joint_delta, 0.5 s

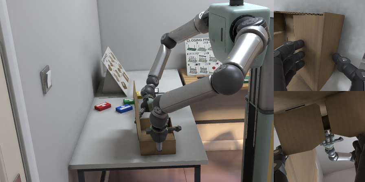R joints 55 49 -109 89 9 38 -31, 459 -56 881, 7 97 -23, -97 12 19, 126, tips 0 -76 145, 23 74 147, 0 73 147, -23 74 146. L joints 69 56 -102 98 -42 16 33, 457 168 864, -7 -61 -79, 9 78 -61, 53, tips 0 34 145, 23 -37 147, 0 -36 146, -23 -37 147. Torso joints 823. Base. Camera 656 1471 1598, -8 -94 -34, -99 11 -6

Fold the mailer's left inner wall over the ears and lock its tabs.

R494497495495509497477499t500502501i500498502m500501500r500500500 L551407476545367290622493t500493500i500501499m500500500r500500500 B500500500
